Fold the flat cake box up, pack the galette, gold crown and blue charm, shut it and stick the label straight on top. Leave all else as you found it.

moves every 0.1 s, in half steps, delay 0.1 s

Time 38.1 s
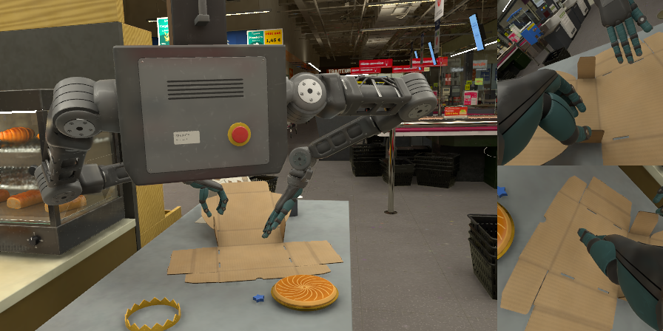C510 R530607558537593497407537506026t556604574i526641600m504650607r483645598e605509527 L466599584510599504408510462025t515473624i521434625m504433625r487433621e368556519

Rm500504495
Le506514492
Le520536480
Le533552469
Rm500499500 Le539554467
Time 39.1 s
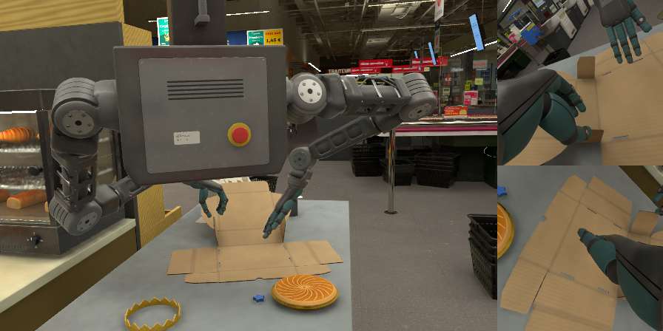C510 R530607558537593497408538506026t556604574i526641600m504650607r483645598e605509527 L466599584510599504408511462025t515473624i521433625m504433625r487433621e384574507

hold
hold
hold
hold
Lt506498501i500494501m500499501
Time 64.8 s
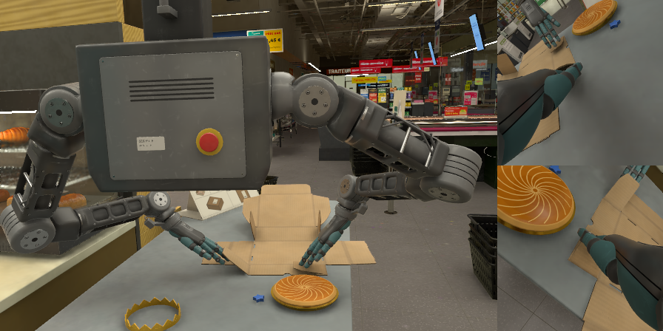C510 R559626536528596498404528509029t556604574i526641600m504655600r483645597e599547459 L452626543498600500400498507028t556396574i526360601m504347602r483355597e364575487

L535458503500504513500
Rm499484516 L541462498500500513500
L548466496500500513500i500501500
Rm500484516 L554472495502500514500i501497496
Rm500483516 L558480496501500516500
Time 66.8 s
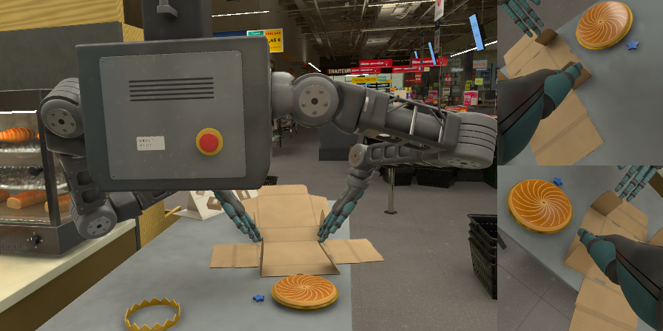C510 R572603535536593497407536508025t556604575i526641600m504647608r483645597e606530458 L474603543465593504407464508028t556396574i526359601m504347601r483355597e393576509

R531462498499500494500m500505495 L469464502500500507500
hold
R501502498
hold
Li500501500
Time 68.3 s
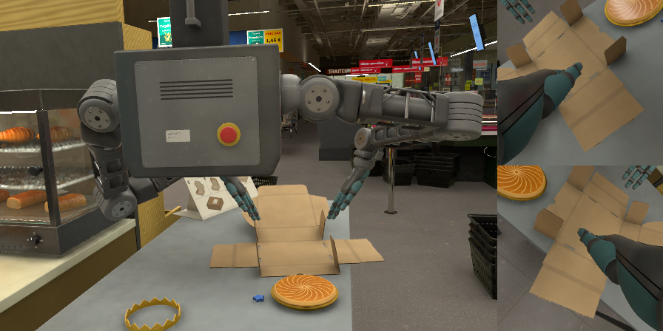C510 R585596570539592497408539508028t555604574i526641600m505653602r483645597e617520491 L476596578461592504408461508028t556396574i526359600m504346602r483355597e398574545

Li500501500 B514499501
Li500497496
hold
hold
hold
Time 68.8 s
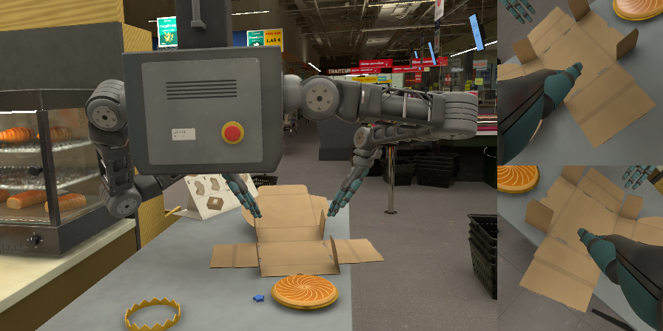C510 R586596573539592497408539508028t555604574i526641600m505653602r483645597e617520495 L477596581461592503408461508028t556396574i526359600m504346602r483355597e399574548

Li500501500
Li501498497
Li500501500
Li501495494
hold
Li500496495
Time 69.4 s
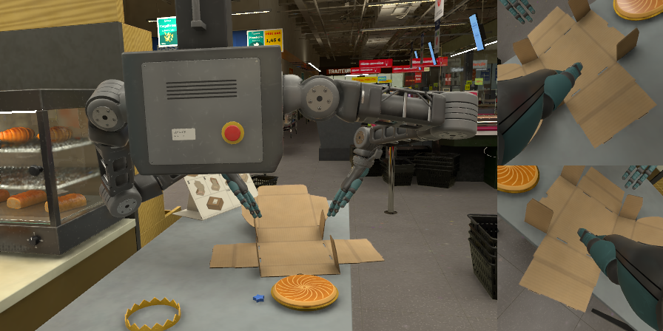C510 R586596573539592497408539508028t555604574i526641600m505653602r483645597e617520495 L477596581461592503408461508027t556396574i526362603m504346602r483355597e399574548

Lt507505503i500501501m500502502
Lt521527517i498511511m500508508r500504505
Lt518556535i496523518m500522517r502512512
Lt490582546i496524517m500534519r503521517
Lt444592535i497523513m500535515r504527517
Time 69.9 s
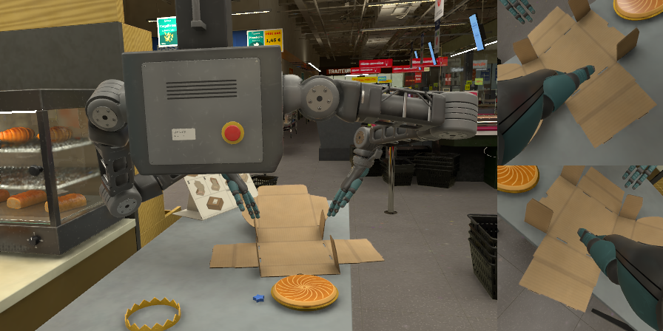C510 R586596573539592497408539508028t555604574i526641600m505653602r483645597e617520495 L477596581461592503408461508047t577430597i524376615m504361614r484362605e399574548

Lt443567518m500524508r503525513
Lt463534502m500514502r502518507
Lt488514497
Lt493505498
hold
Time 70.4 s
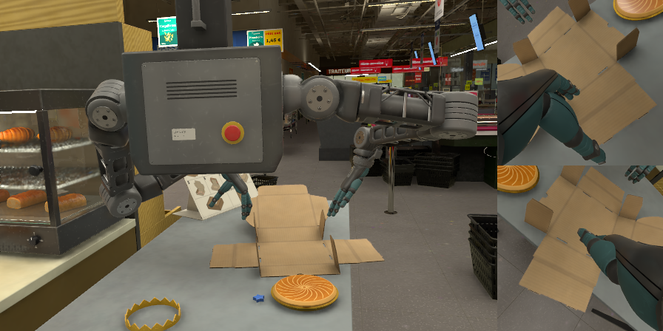C510 R586596573539592497408539508028t555604574i526641600m505653602r483645597e617520495 L477596581461592503408461508096t521509624i522394624m504393625r487392621e399574548

hold
hold
hold
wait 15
R461512496500494500500 L507500480505498494500t500496501i499504501m500503500r500504500
R424526491500490503500 L513502462511494488500t500483501i499515501m500513500r500513500
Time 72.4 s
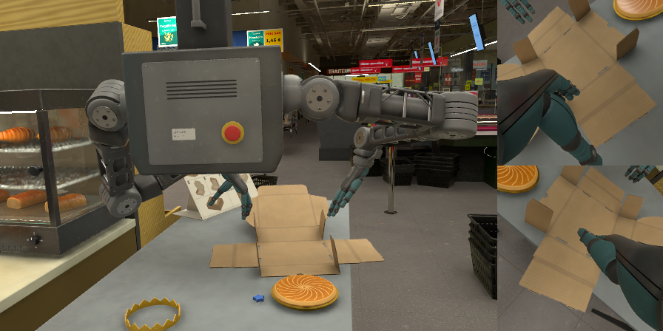C510 R585596573539592497408539507028t555604574i526641600m505653602r483645597e617520495 L477596581461592504408461508096t515512623i522394624m504394625r487393621e399574548

R406536490500488503500 L513504452514494488500i500515501r500513500
R411540496500490500500 L516502455512494487500t500486500i500512500m500513500r500513500
R418546506500494500500 L521502456514494485500t500487500i500511500m499513500r500513500
R422554512500496503500 L516502455514494485500t500485500i500512500m499512500r500513500
R428558514 L516502452514494485500t500486500i500512500m500512500r500513500
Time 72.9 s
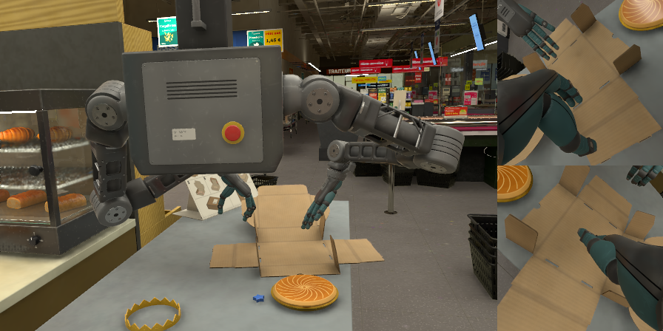C510 R560609573538593500407538499028t555604574i526641600m505653602r483645597e609545501 L482597568474596514403474497057t515488624i521417626m504415625r487415621e393578537

R439558515 L517504453512494487500t500489500i500512500m500512500r500512500
R459554512 L519504454512494487500t500491500i500512500m500512500r500512500
R477550508 L518502456514494485500t500493500i500505500m500511500r500510500
R492542501 L516502455514494485500t500499500i500506500m500505500r500504500
R500536500 L517504453512494487500t500498500i500503500m500504500r500503500
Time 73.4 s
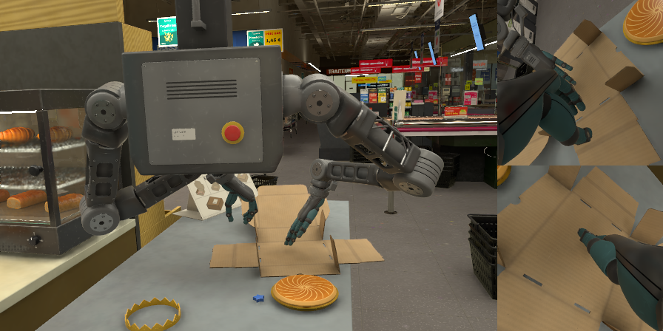C510 R550623576537593500407537499028t555604574i526641600m505653602r483645597e601556505 L487598556486596524401488489029t515475624i521430626m504432625r487431621e388581527

R508532499 L519504454512494487500t500498500i500504500m500501500
R513526500 L519504454514494485500t501488497i500507498m500503499
R510518500 L516504455514494485500t500497499i500502499m500501500
L516504452512494487500t500501500i500499500
R501508496499500494500m498496505 L515504454512494487500i500496501m500499501
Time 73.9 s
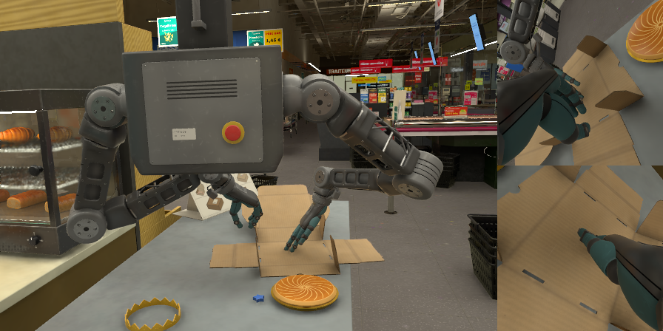C510 R552627577535594501406535499030t555604574i526641600m506658597r483645597e600557504 L492598544497594535402503483020t515470623i521436625m504434625r487433621e385582515

Rm497495506 L515504454514494485500
Rm497494507 L515504454514494485500
L516504452512494487500t500501501
L517504453512494487500
Rm498492510 L515506459512494487500
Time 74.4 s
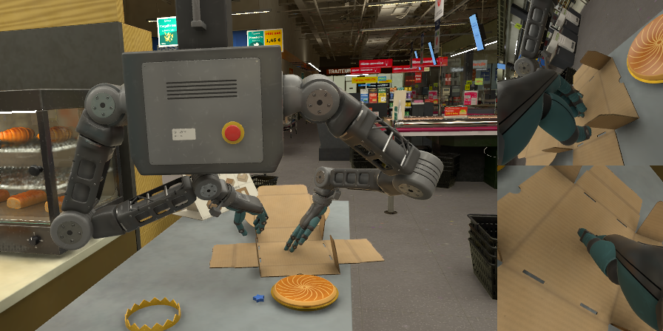C510 R552627576534594501406534499030t555604574i526641600m505657597r483645597e600557504 L497599532506589545404518478025t515473624i521433625m504433625r487433621e382582502

Rm498491510 L513518480510496490500
Rm498492509 L508530499
Rm498491510 L502524507
R504508498
L499500502501500498500
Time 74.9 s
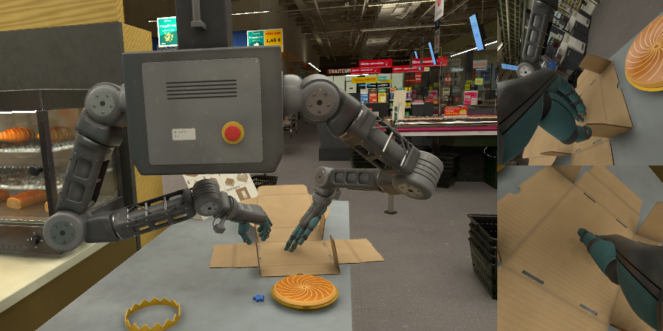C510 R551627576534594501406534499030t555604574i526641600m505656598r483645597e600557504 L499604530509587549405523477025t515473625i521433625m504433625r487433621e381581498

Rm497491510
Rm498491511 L500500500
Rm497490511 L500502500499502502500
Rm497489512 L498506503500512507500
Rm497488512 L496510509499524514500
